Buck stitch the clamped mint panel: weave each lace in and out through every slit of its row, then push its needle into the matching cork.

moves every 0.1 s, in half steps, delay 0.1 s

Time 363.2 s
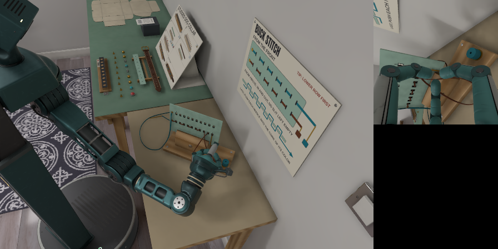C548 R534692391540525588471595486016t500484637i514508636m486508636e452696373

R476510516544498523500
R482510514536498518500
R487508513525498515500
R491506509515498510500
R495502506508498505500
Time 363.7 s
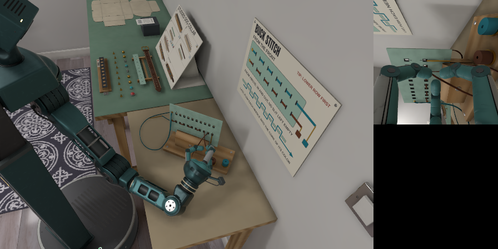C548 R529693394536502593455588516016t500484637i514508636m486508636e445708379

hold
R504508502502500502500
hold
R506510505
R515512510
R528512517
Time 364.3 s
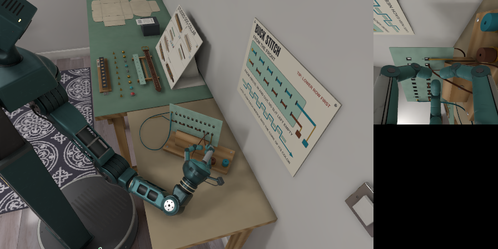C548 R528693394536500593454587518016t500484637i514508636m486508636e444709379

R541510526500500502500
R549508529
R508508503500500502500
hold
hold
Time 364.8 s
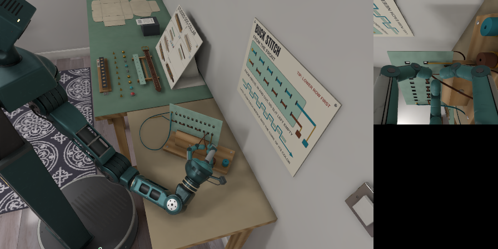C548 R530693396536500593453587518016t500484637i514508636m486508636e446708380

hold
R508508503
R508502501
R508490501e500486500
R506472501e500470500
R500456500e498460500
R496446500e498458500
